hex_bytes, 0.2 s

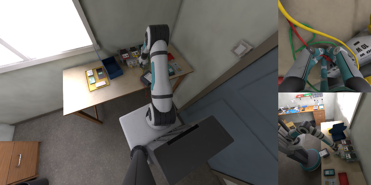R 40 791 771, -5 96 28, -19 -28 94, 18, tips 0 -12 144, 9 -3 143, 12 10 146, -16 17 145, -11 -5 144. Base. Camera 1666, 0 89 46, 100 0 0

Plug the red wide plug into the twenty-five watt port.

80080C808800800800FB5800800800800800800800800800800800800800800800800800800
